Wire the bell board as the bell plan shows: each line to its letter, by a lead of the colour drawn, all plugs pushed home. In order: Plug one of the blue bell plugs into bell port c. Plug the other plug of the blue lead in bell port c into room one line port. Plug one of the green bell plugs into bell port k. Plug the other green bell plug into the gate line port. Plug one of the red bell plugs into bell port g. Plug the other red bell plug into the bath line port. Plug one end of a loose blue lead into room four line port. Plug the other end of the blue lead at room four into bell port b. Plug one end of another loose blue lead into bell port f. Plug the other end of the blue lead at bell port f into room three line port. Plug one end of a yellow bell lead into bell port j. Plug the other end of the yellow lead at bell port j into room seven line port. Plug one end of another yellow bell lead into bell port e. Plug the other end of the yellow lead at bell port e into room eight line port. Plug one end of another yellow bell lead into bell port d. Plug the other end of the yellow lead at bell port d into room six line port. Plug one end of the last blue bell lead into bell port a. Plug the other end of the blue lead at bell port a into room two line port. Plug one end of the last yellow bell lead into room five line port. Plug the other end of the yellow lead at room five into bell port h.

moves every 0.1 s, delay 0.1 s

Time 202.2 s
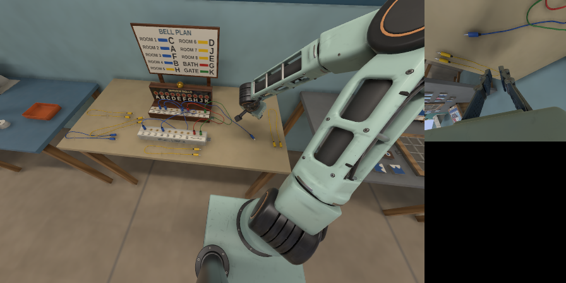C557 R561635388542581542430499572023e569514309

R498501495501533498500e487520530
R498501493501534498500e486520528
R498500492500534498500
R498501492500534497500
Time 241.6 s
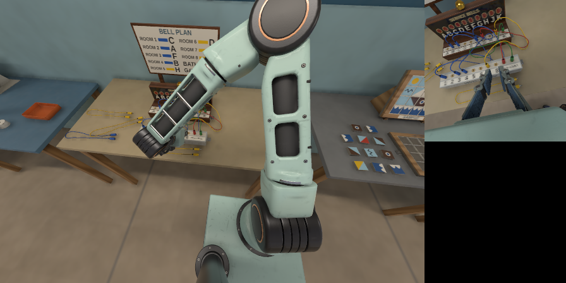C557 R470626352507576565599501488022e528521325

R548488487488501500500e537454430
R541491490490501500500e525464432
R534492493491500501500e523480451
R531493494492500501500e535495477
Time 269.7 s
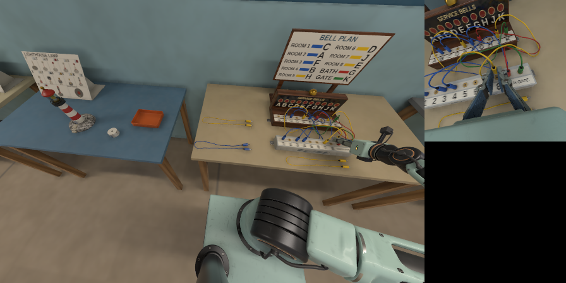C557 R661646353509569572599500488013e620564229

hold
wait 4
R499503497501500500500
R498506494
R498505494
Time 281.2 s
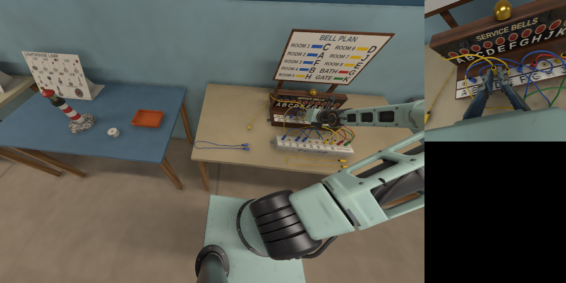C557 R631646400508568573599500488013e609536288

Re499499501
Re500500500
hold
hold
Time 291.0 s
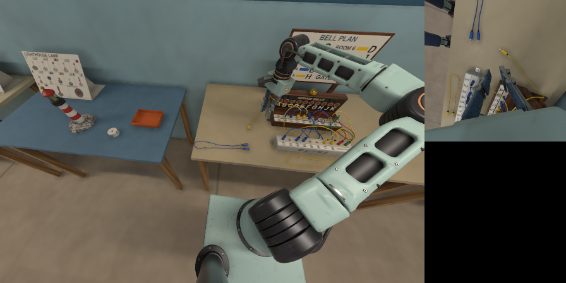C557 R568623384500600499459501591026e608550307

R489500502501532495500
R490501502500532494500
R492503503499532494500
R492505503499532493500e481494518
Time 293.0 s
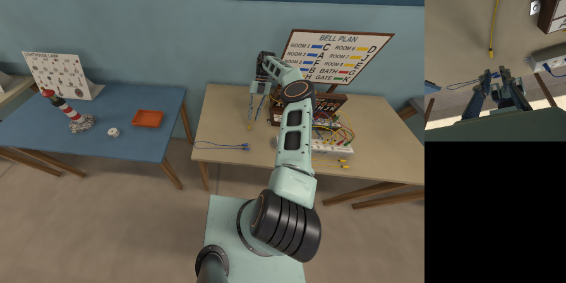C557 R560646394490583446598501482026e569575345

hold
hold
hold
hold
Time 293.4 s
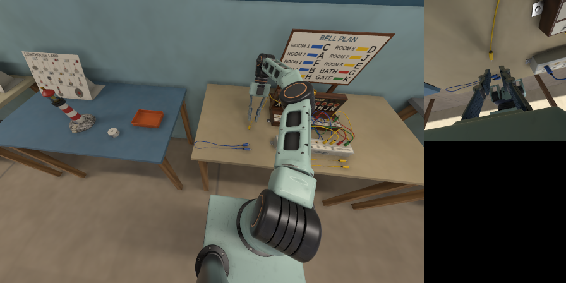C557 R560647394490584446599500483026e569575345

hold
R500507500500501500500
R500515500500502500500
R500522500500503500500
R499524499500503500500
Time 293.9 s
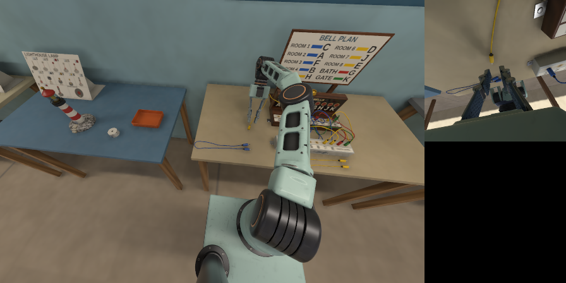C557 R560652394489584446598500481026e570577346

R499521500500502500500
R500516500
R500514500
R500512500
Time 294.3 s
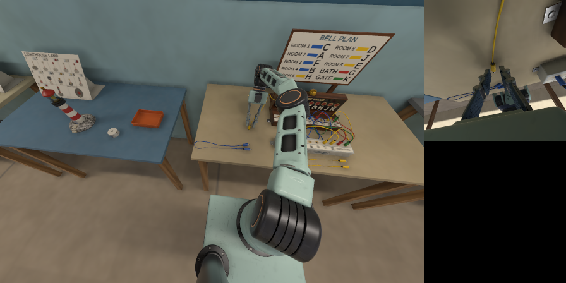C557 R560660394488584446598500478026e569582346

R500507500
R500502500
R500500500
hold
R500500500500500500474
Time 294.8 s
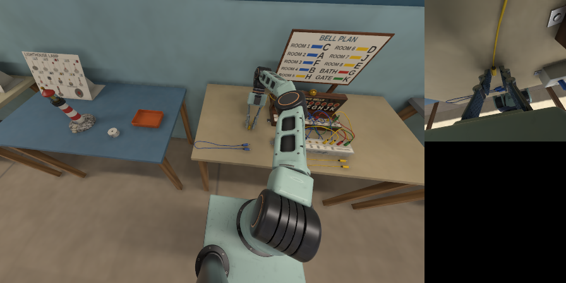C557 R559663394488584447598500478026e569584346

hold
hold
hold
hold
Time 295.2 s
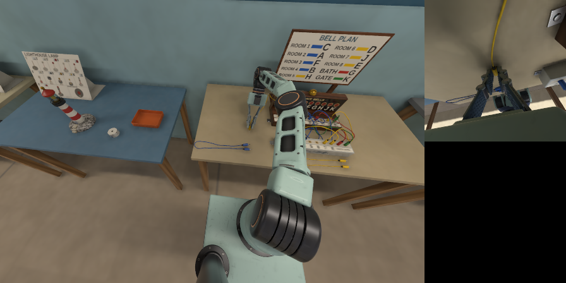C557 R560663394488584446598500478013e569584346

hold
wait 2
R501489500
R503476499501500499500
R510461496504500499500
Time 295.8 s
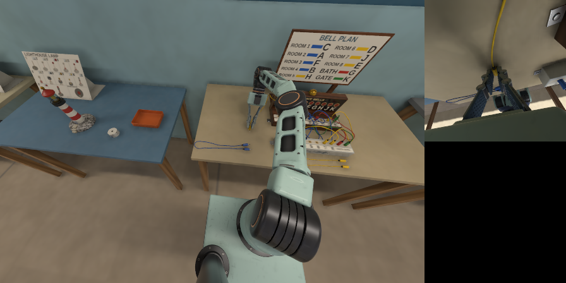C557 R560661394488584446598500478013e569583346

R518451492507500499500
R528446488510500498500
R534449485513500498500e543446457
R543458484519500497500e547446442
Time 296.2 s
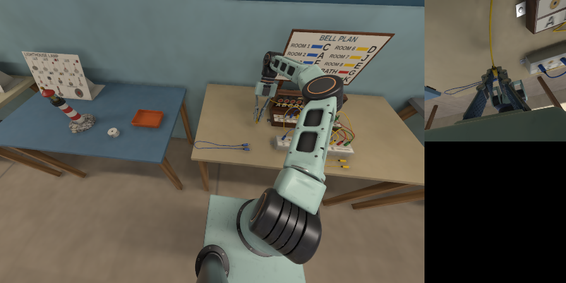C557 R567642391491589455598499479013e583563337

R552469482525499495500
R556481480529499495500
R558491480531499495500
R559496480533499494500
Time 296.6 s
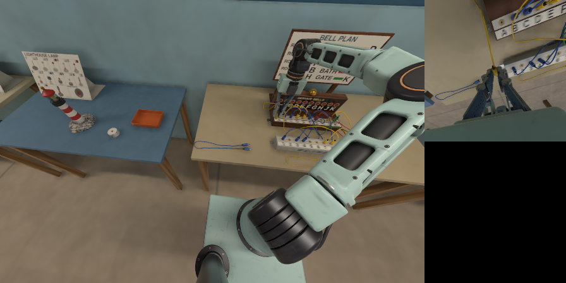C557 R588628383498599490598499480013e602539306

R559498480533498494500e520485406
R559498479533498494500e515498408
R559498478533498495500
R557498474533498495500
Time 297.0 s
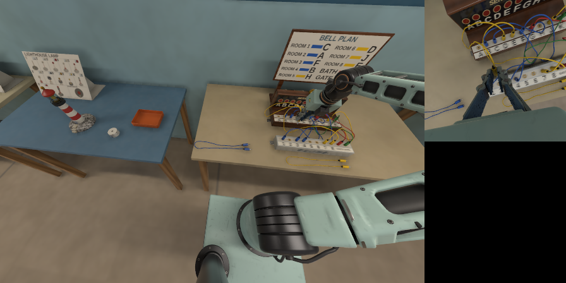C557 R615627374508592538598499482013e611531266

R555498468533498495500
R544501459527498496500
R534507453521498497500e497576414
R522520462515498498500e495576437
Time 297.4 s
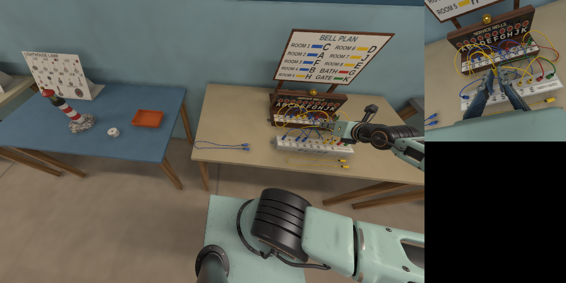C557 R637627360511565575599500486013e613546228

R512535478509499499500e497564465
R505538497504500499500e504537494
R502531509501500500500e510511512
R502521515e514492524
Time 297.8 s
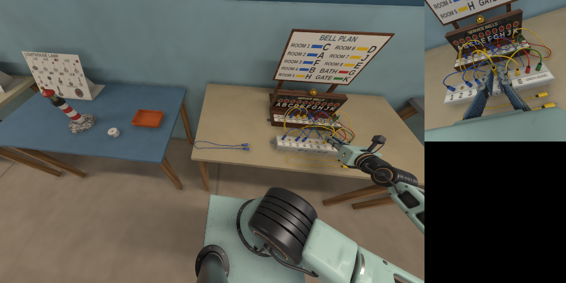C557 R643639349511551585599500487013e612574210

R503513516
R502507511
hold
hold
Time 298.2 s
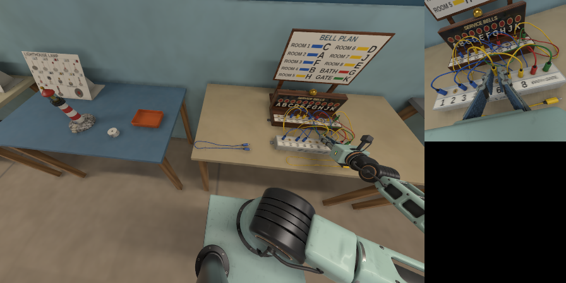C557 R644645355511552585599500488013e617570220

hold
hold
hold
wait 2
R496505496501500500500
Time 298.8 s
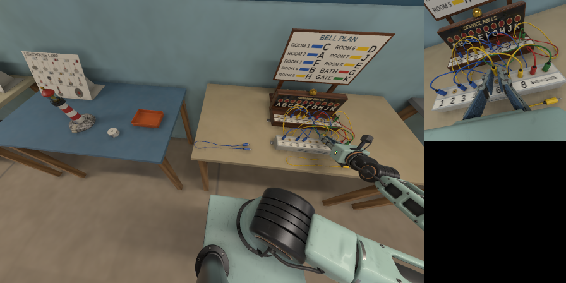C557 R644645355511552585599500487013e617569220

R494509493502500500500
R496507495502500499500
R498505498e501506497
R500504501e502507498
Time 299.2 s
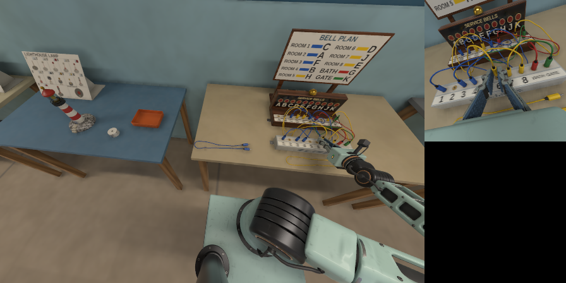C557 R642648353511550586599499488013e617568220

R501504501
R500505502e503496506
R500504502e502501503
R500505499e501501502
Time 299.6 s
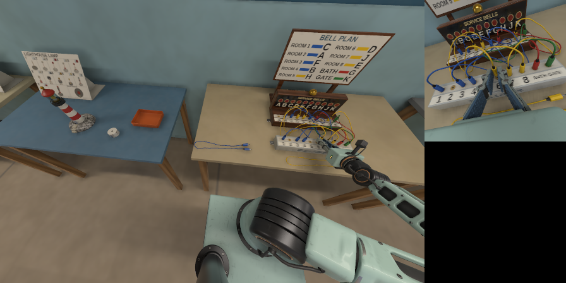C557 R642650354511550586599500487013e618569221

R500505500e501502501
R500504500e501504501
Re501501502
Re500499500
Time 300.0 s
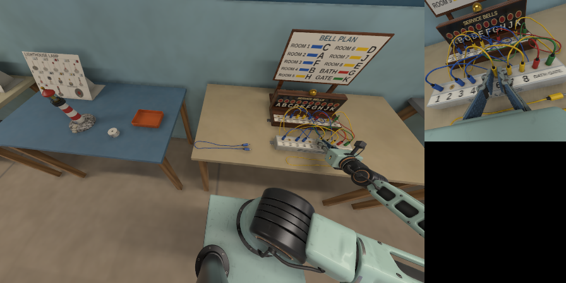C556 R642651354511549586599499487013e618570222

Re500499500
Re500498500
Re500498500
Re500500499
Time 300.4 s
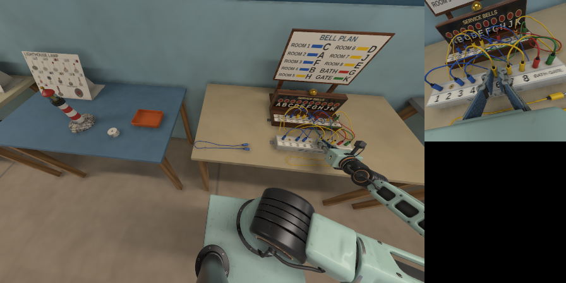C557 R642651354511550586599499488013e618569222

Re500500499
Re500500500
Re500500500
Re500500500
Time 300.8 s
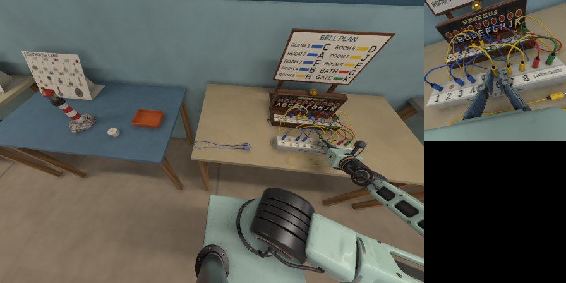C557 R642651354511550586599499487013e618569222

Re500500500
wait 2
R500503499
R499507499
R499510499
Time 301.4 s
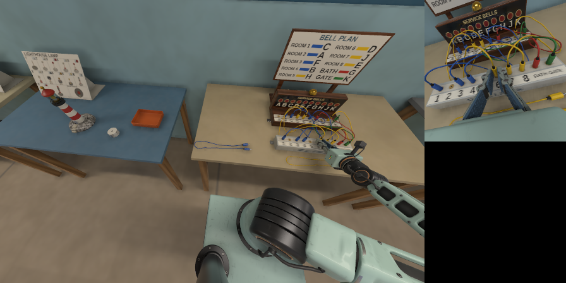C557 R642651354511550586599499488013e618570221

R500513499
R500512499
hold
R499505499
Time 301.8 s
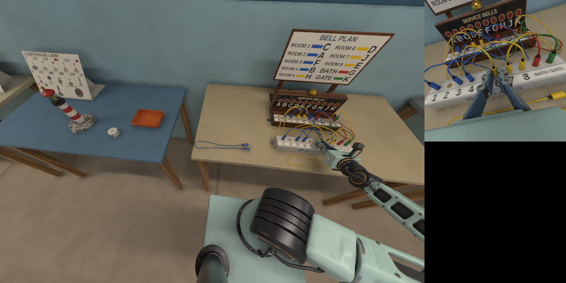C556 R643653354512548587599499487013e618572221

R499503499
hold
hold
R499503499499500501510
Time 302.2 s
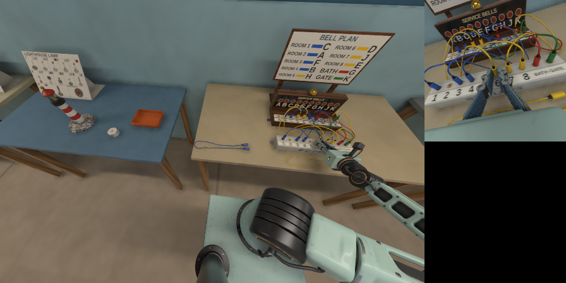C557 R642653354511549586599499487013e618571222

R499503499499500501509
hold
R500501501
R499498495
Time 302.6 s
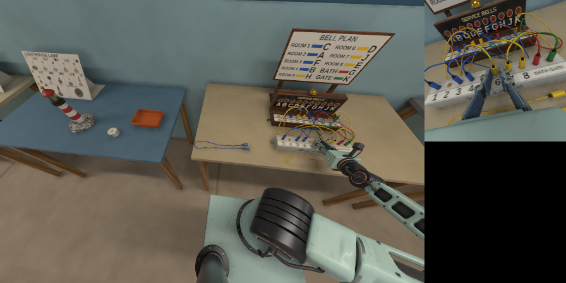C557 R642653354511549586599500487022e618571221

R498493486
R498483476499499500500
R497475469498498500500e471527452
R496464471495495500500e474514464
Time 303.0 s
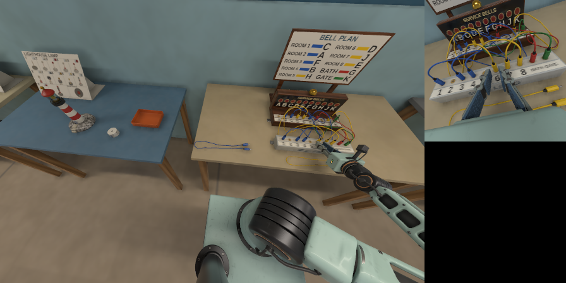C557 R641650348511551586599500488022e613576212

R492454479490489500500e485495483
R482455492484483500500
R468470510480478499500
R459484524477475497500
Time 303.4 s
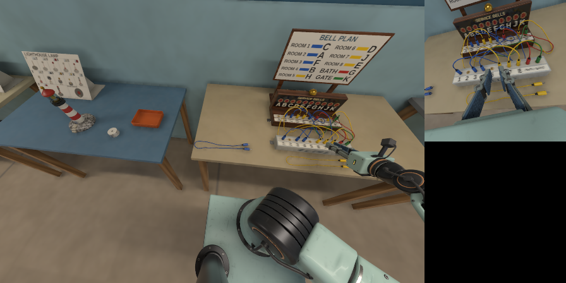C556 R637632338499563578600499503022e607573204

R456491529476475495500
R455494529477476493500
R453496528478475491500
R453498525479476488500
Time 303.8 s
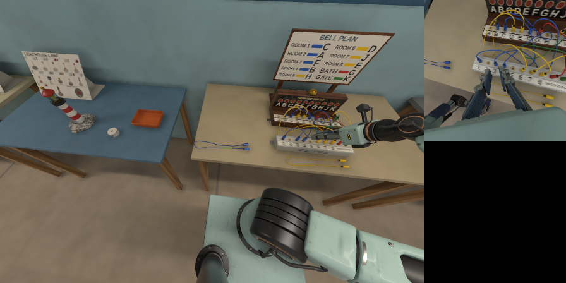C557 R619627349481586547592499539022e618554231

R452499522480476486500
R451501518482476485500
R451503515484476483500
R451504512485476481500e475481571
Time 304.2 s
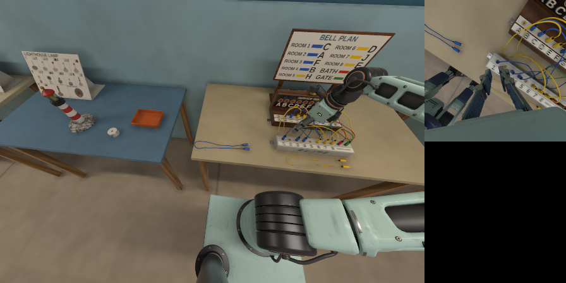C557 R597627359489599512571500570022e616539266

R449506509487476480500
R448508505489476479500
R448510500491476479500
R446512498493475478500e451495561
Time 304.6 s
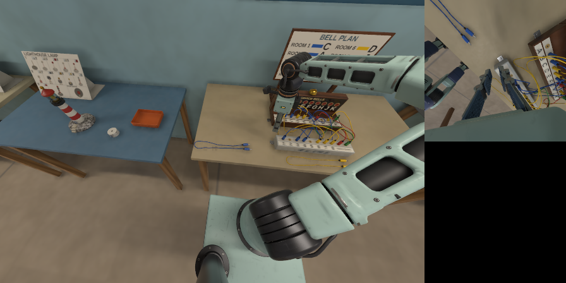C557 R576629363519598492541500591022e602531296

R447513497495476477500e446502560
R452517497497477478500e443509557
R461524497499479480500e446517550
R473529497500483484500e455522541
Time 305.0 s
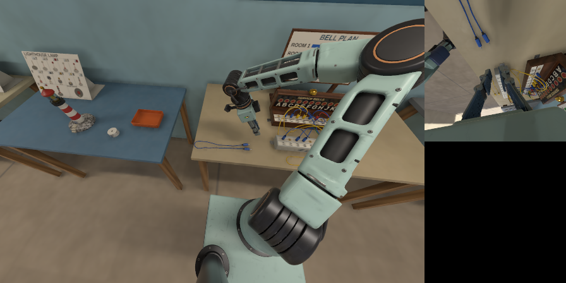C557 R554635362554584497506500600022e579532322

R485528498501488490500e470521528
R494521499501492495500
R499509500
R500502500500500500500
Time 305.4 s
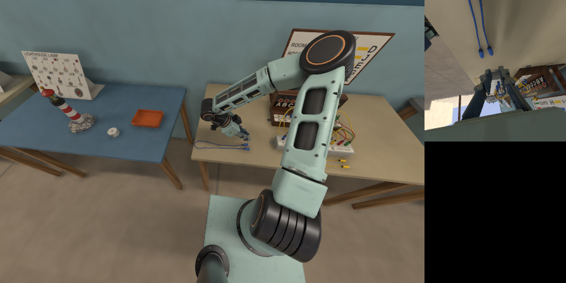C557 R546647361568573510486500599022e564540336

hold
hold
hold
hold
hold
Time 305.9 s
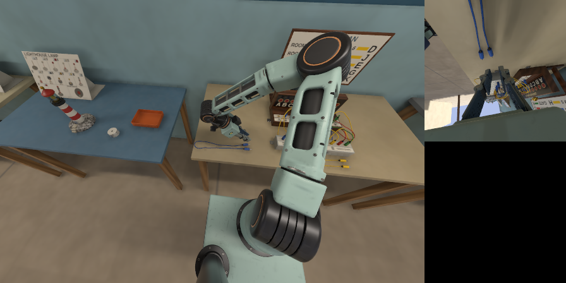C557 R546647361568573510486500599022e564541336

R500507500
R500516500500501500500
R500522500500502500500
R500524501
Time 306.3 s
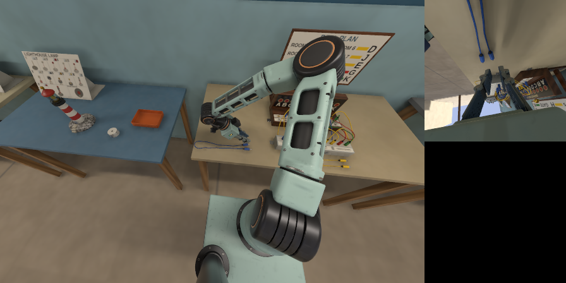C557 R546652361568573509487500599022e563543337

R500521500500501500500e498518509
R499516500
R500514500
R500512500
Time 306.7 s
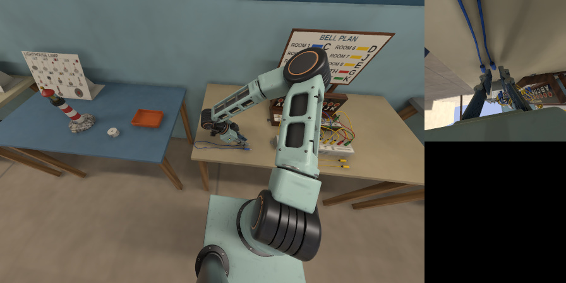C557 R546660361568573508488500599022e562550341

R500507500
hold
hold
R500500500500500500478
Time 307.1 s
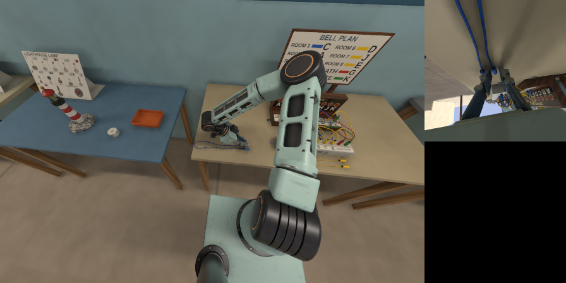C557 R546663361568573508488500599022e561552343

hold
hold
hold
hold
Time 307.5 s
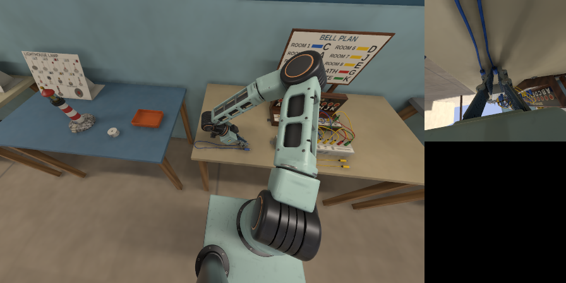C557 R546663361568573508488500599013e561552343

hold
R501489501
R503476502
R509461507500501502500e517471481
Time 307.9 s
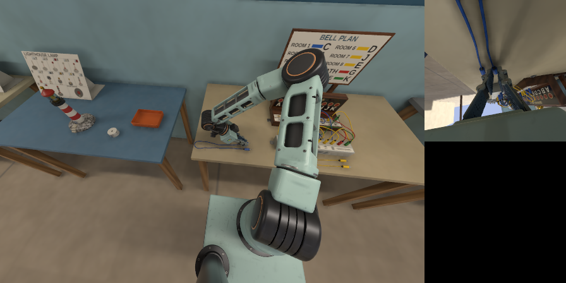C557 R546660361568573508488500599013e561551342

R517452513499503504500e525466473
R525447519499505506500e530463465
R529449523499506509500e531468462
R536459528499509514500e537479461
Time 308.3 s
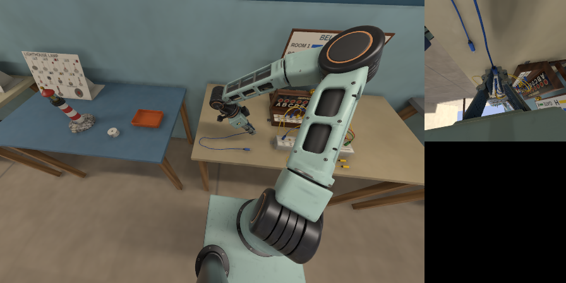C557 R554639368562578504493500600013e571536330

R543468533500513520500e543492463
R545481534502516525500e544507470
R544489533504518526500e543518477
R540495530506520525500
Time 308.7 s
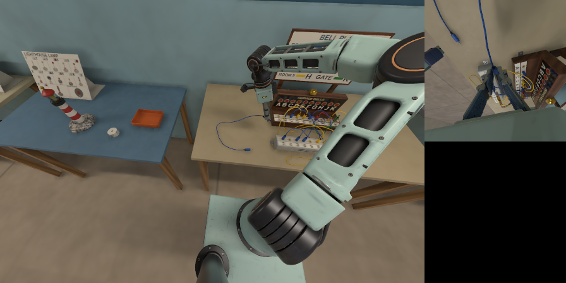C557 R572626382533594495514501599013e589533315

R536497527508522524500
R532498522509523521500
R528498520510524519500
R525499517512526518500
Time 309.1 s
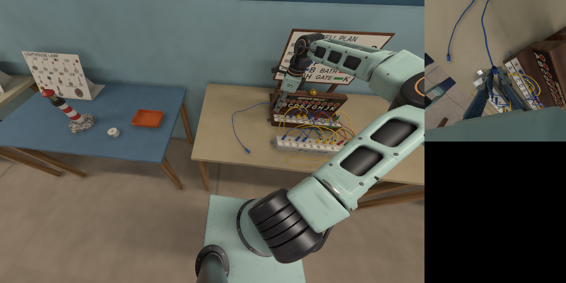C557 R587625393497600501546500589013e604543308

R522499515513527516500
R518499513514528514500
R515500511514528512500
R513501510515528510500
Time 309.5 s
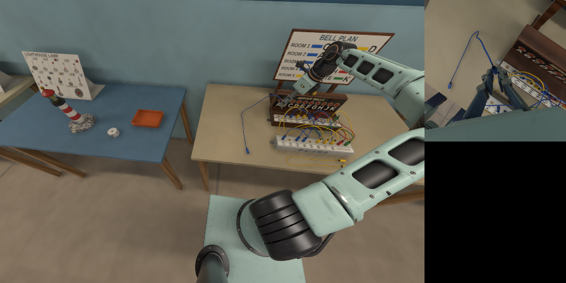C557 R597625399480595525578500562013e613549296

R512501509516528508500
R511503510517529506500
R510505510516528505500
R506508507513521503500
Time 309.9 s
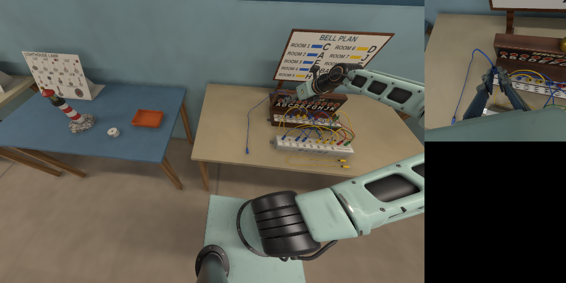C556 R602625404487583555597499524013e617545282

R503512504509514501500
R501516503506511500500
R500518502505510500500
R496518499503507501500
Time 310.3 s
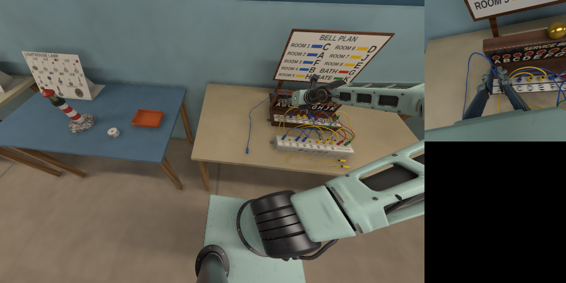C557 R604631406499574567600500501013e609533284

R498512499502504500500e445469541
R502509501502504499500e459484533
R503512500502504499500e473495525
R502513500502504500500e479500522
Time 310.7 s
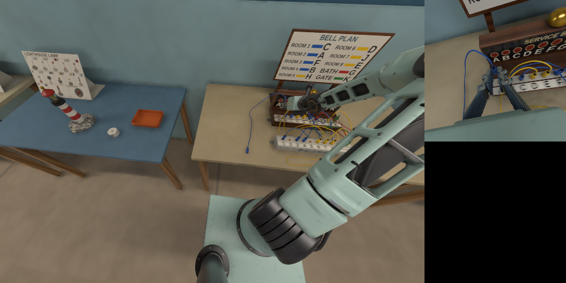C557 R604637406503571570600500495013e588520301

R501513500501504500500
R500515498501503499500
R499517493502503499500
R499514491502503500500
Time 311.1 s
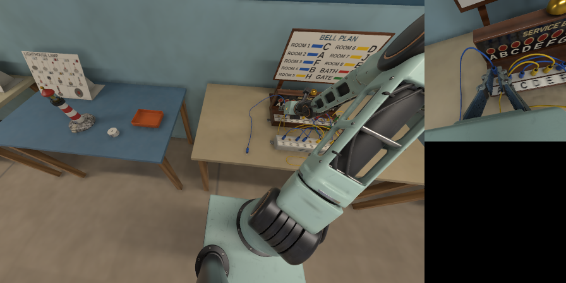C557 R604642405507569572600500490013e581521309

R499507495
hold
R499501500
hold
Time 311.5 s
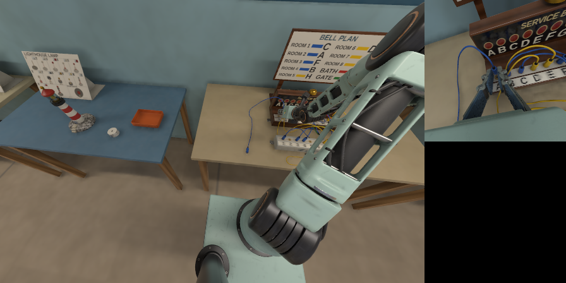C557 R604645404508568573599500488013e579522312

hold
hold
hold
hold
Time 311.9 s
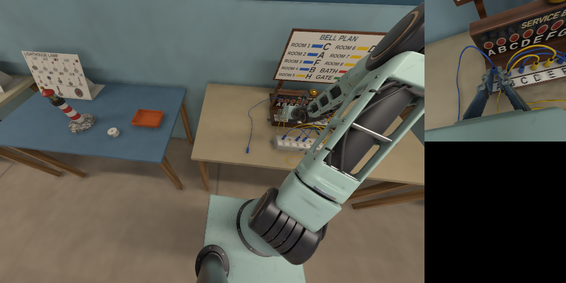C557 R604645404508568573599500488013e579522313

hold
hold
hold
hold
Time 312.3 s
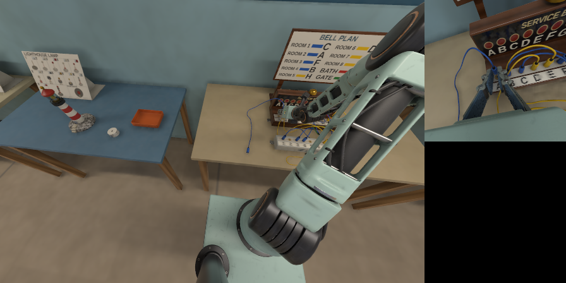C557 R604645404508568573599500488013e579522312

hold
hold
hold
R500501496
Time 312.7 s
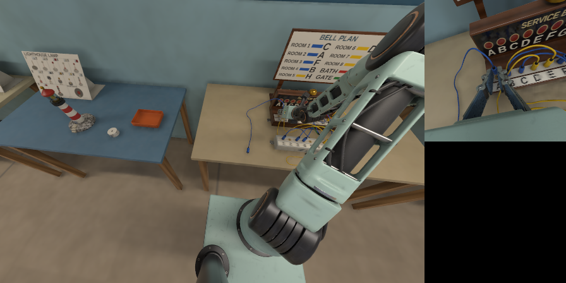C557 R604645404508568573599500488013e579522312

R499501493501501499500
R499502494
R500503498
R500504501
